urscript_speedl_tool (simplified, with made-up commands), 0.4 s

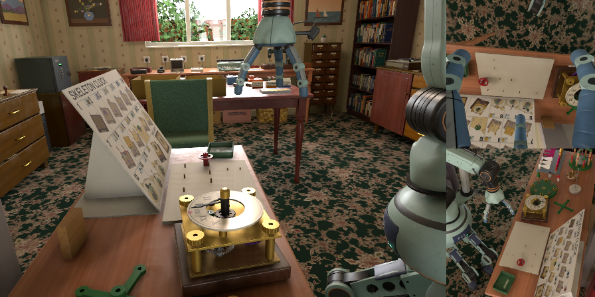R 112 108 723, 0 100 0, -33 0 -94, 142, tips 0 -82 147, 71 41 147, -71 41 147. Base. Camera 360, -1 33 94, 100 2 0

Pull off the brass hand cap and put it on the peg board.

speedl(in_tool([-0.002, 0.028, 0.000, 0.00, 0.00, -0.04]), a=5)
rq_move(21)
set_thumb([0.000, 0.030, 0.000])
set_index([-0.025, -0.015, 0.000])
set_middle([0.025, -0.015, 0.000])
set_base([0.001, 0.001, 0.000])
